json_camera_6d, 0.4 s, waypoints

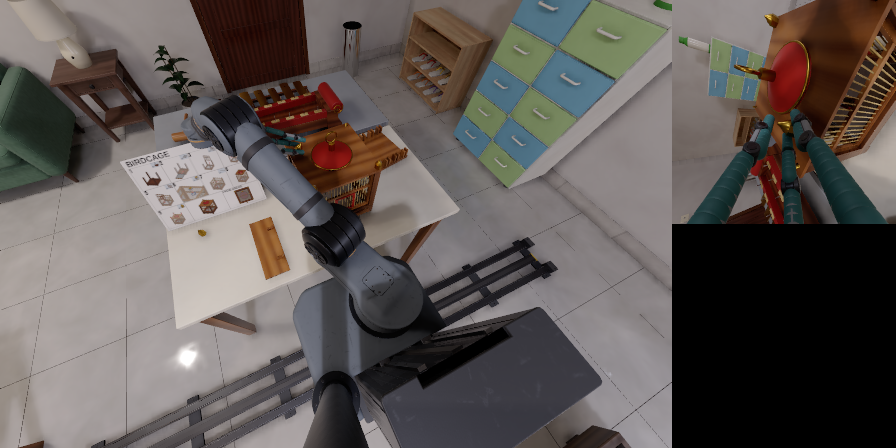R -126 -270 808, 78 -8 63, 15 99 -6, 30. Base. Camera 873, 0 -50 -87
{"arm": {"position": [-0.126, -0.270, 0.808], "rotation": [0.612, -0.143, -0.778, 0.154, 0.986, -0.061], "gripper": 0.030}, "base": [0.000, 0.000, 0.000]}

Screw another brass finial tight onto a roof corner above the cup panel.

{"arm": {"position": [-0.125, -0.267, 0.816], "rotation": [0.612, -0.145, -0.777, 0.157, 0.986, -0.061], "gripper": 0.026}, "base": [0.000, 0.000, 0.000]}
